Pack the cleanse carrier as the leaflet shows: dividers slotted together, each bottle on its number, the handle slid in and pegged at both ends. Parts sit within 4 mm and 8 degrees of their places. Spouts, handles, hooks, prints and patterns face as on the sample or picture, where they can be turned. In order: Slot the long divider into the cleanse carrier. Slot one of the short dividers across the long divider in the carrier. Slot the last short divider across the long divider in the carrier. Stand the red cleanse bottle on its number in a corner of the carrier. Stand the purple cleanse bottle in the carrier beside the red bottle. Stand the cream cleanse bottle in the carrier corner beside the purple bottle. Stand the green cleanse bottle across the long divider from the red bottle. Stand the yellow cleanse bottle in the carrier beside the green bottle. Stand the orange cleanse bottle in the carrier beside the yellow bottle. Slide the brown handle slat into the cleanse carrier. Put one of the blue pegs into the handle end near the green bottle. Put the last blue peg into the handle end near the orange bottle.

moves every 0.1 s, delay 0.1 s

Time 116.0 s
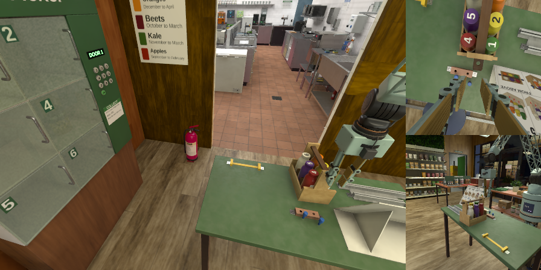C535 R636647373500600500599500485036e599471307

R493543473
R494546480
R496544488
R499538495
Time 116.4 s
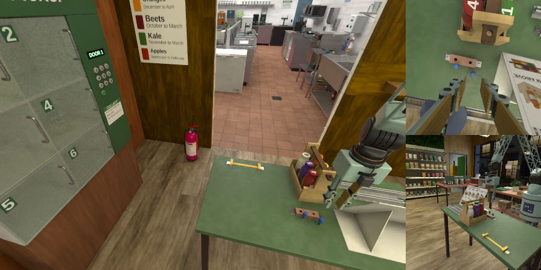C535 R633665361500600500599500485036e605476313

R500526499
R500517500
R499508500
hold
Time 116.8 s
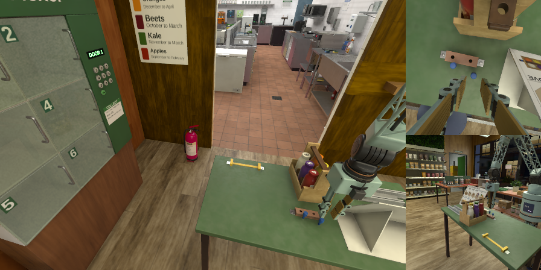C535 R633678359500600500599500485036e610484321

hold
hold
R501508500
R501516500
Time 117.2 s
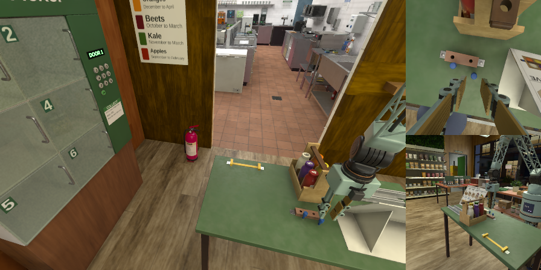C535 R632678359500600500599500485036e610485321

R500524500
R499526499
R500522500
R500514500
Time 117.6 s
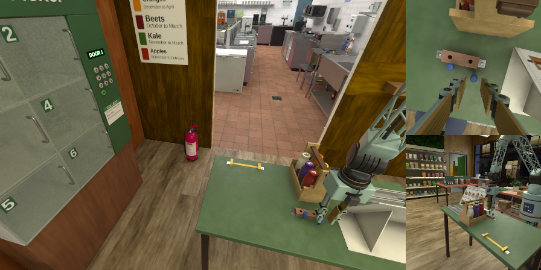C535 R633687359500600500599500485036e613491327

R500506500
hold
hold
R500499500500500500464
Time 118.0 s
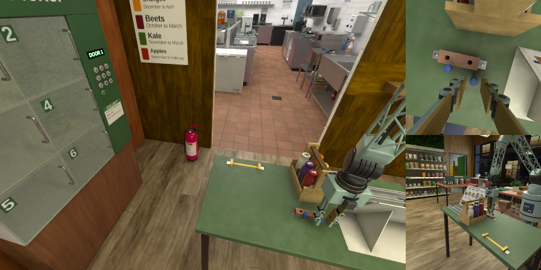C535 R633691359500600500599500485036e615494329

R500500500
hold
hold
hold
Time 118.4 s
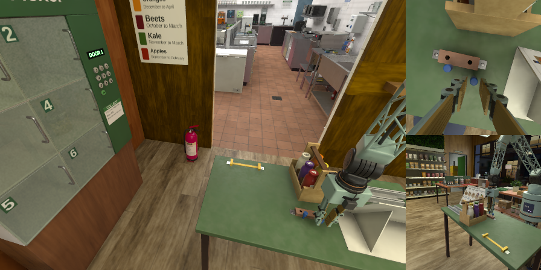C535 R633691359500600500599500485024e615494329

hold
hold
hold
R500493500
R500483500
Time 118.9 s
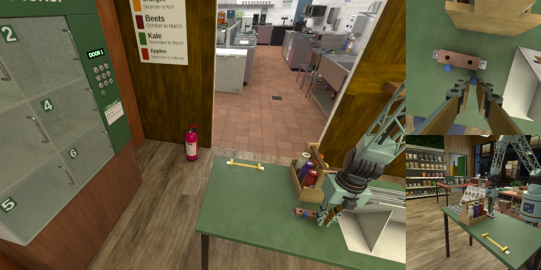C535 R633691359500600500599500485016e615494329

R500468499
R501457501
R500450502
R501448505
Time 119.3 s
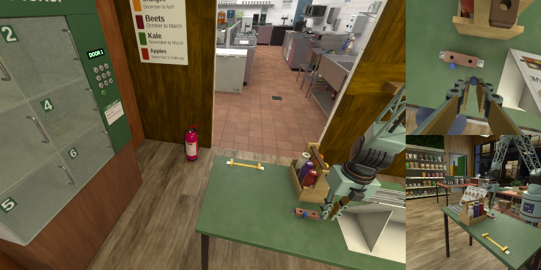C535 R633676360500600500599500485016e610485321

R503447510
R505449515
R506452521
R507455526
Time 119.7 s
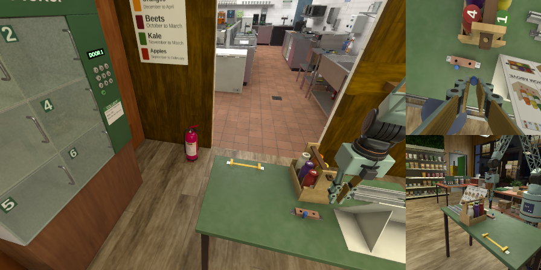C535 R634656363500600500599500485016e601472308

R509458531
R510463535
R509470533
R508479529501500500500
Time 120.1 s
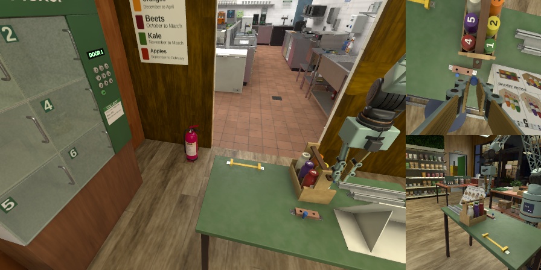C535 R638636377500600499599500485016e597469304

R506487521
R504492513
R502496507
hold
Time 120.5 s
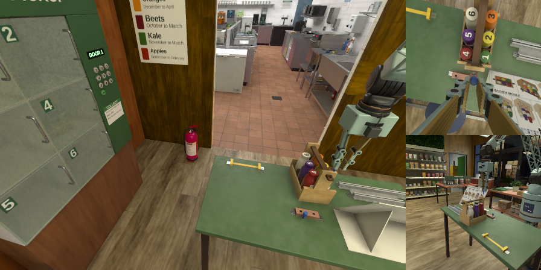C535 R640630385500600500599500485016e597470306

hold
hold
R500507500
R500515500
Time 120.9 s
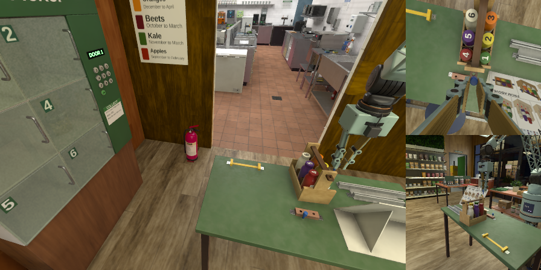C535 R640631385500600500599500485016e597470306

R500521500
R500521500
R500517500
R500513500
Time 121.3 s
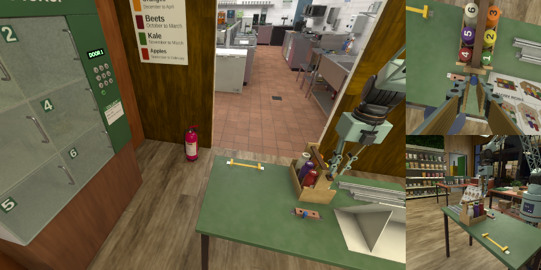C535 R640639385500600500599500485016e599473310

R500511500
R500511500
R500513500
R500514500
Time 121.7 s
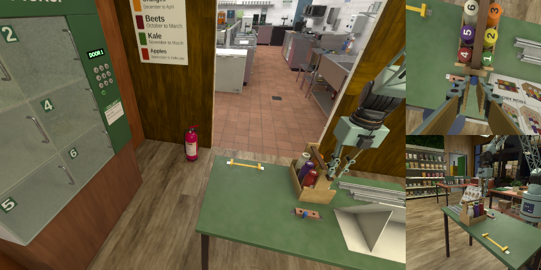C535 R640643386500600500599500485016e600475312

R500513500
R500511500
R500508500
hold
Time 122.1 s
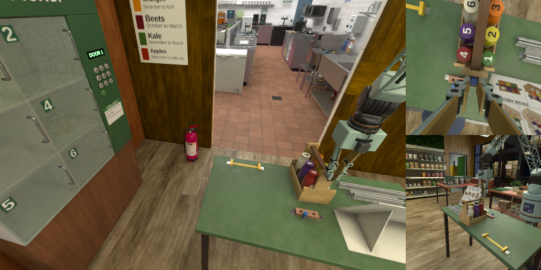C535 R640647385500600500599500485016e602476314

hold
R500500500500500500500
hold
hold
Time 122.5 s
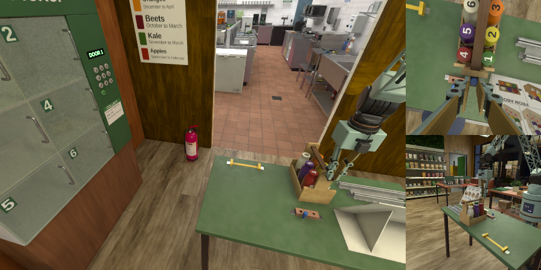C535 R640647385500600500599500485016e601476314

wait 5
R500500500500500500513
hold
hold
hold
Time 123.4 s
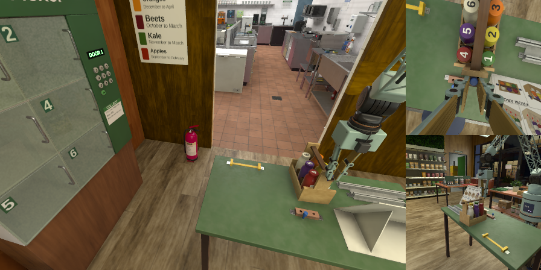C535 R640647385500600500599500485025e601476314

R500499500500500500506
R500494500
R500486499
R496475497
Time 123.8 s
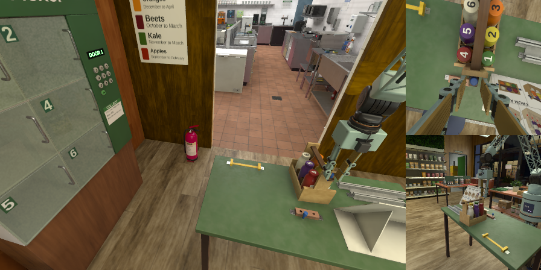C535 R640646385500600500599500485036e601476313

R491470494
R480481487
R472500482
R467521479
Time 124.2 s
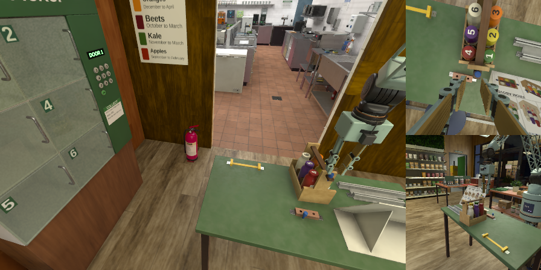C535 R636636382500600501599500485036e596470306

R467534479499500501500
R473544483
R481549487
R489552492
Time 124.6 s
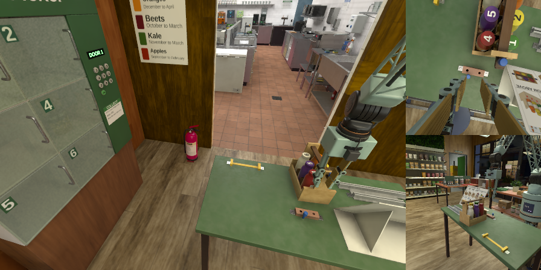C535 R622649374501600501599499485036e592470309

R493552495
R497546498
R499537499
R500525499
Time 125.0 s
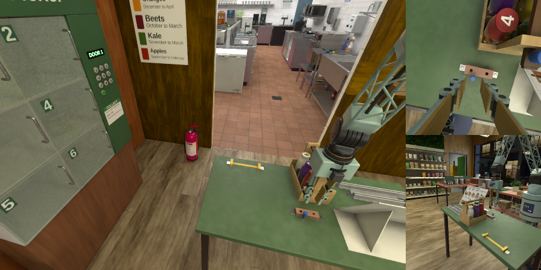C535 R619671371500600500599500485036e597481323

R500515500
R500505500
R500501500
hold
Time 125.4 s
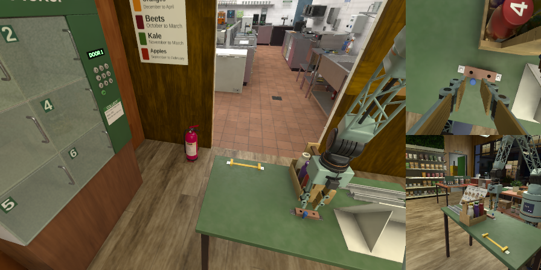C535 R619678371500600500599500485036e600486328

hold
R500508500
R500516500
R500524500
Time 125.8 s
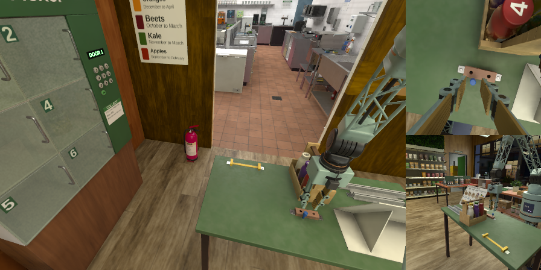C535 R619679371500600500599500485036e600487329

R500525500
R500521500
R500515500
R500506499
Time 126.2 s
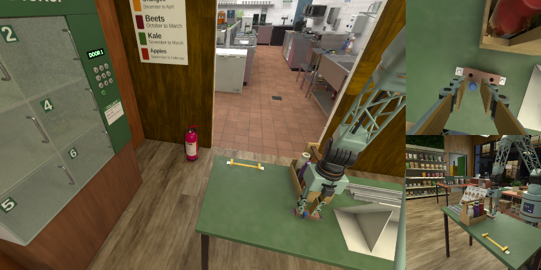C535 R619690371500600500599500485036e603494335

hold
hold
R500500500500500500464
hold
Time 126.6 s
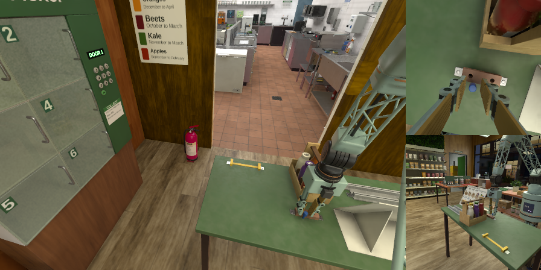C535 R619691371500600500599500485036e604495336

hold
hold
hold
hold
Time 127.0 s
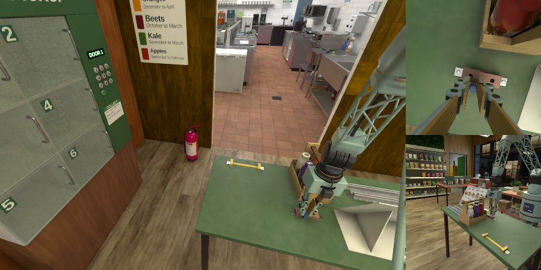C535 R619691371500600500599500485017e604495336

hold
hold
R500493501
R500483501
R500468500
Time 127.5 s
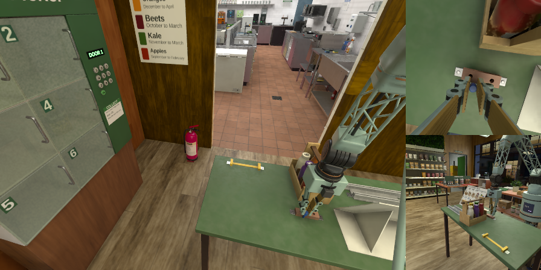C535 R619689371500600500599500485016e603494336

R500457499
R500449499
R500447500
R500446501
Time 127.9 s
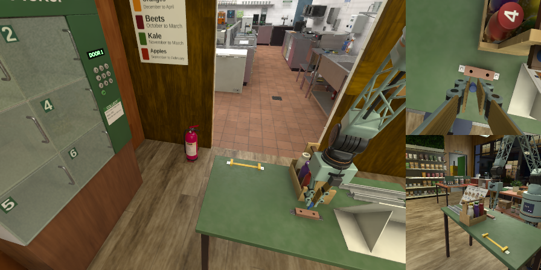C535 R619670371500600501599500485016e598482324

R501447502
R504449509
R508453519
R512464532
